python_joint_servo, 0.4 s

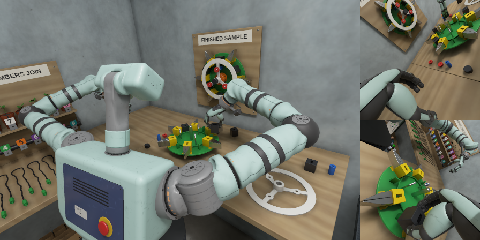R joints 106 70 -67 97 147 -78 -38, 550 -115 972, 25 7 -97, -26 97 0, 28, tips 13 18 104, 20 59 105, 6 59 105. L joints 114 117 -77 113 143 -79 11, 468 367 1019, -1 -1 -100, -82 57 0, 49, tips 13 -9 104, 20 -70 105, 5 -70 105. Torso joints 118. Base. Camera -178 -394 1363, 77 49 -41, 49 -87 -11
right.servo_j([1.847, 1.217, -1.170, 1.700, 2.568, -1.363, -0.657])
right.gripper.move(0.028)
right.move_thumb(0.013, 0.018, 0.104)
right.move_index(0.020, 0.059, 0.105)
right.move_middle(0.006, 0.059, 0.105)
left.servo_j([1.997, 2.034, -1.348, 1.969, 2.490, -1.377, 0.187])
left.gripper.move(0.049)
left.move_thumb(0.013, -0.009, 0.104)
left.move_index(0.020, -0.070, 0.105)
left.move_middle(0.005, -0.070, 0.105)
torso.move(0.118)
base.move(0.000, 0.000, 0.000)

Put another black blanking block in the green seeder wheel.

right.servo_j([1.840, 1.180, -1.177, 1.706, 2.547, -1.332, -0.671])
right.gripper.move(0.013)
right.move_thumb(0.015, 0.045, 0.095)
right.move_index(0.018, 0.044, 0.101)
right.move_middle(0.005, 0.045, 0.100)
left.servo_j([1.998, 2.036, -1.348, 1.969, 2.493, -1.377, 0.185])
left.gripper.move(0.048)
left.move_thumb(0.013, -0.009, 0.105)
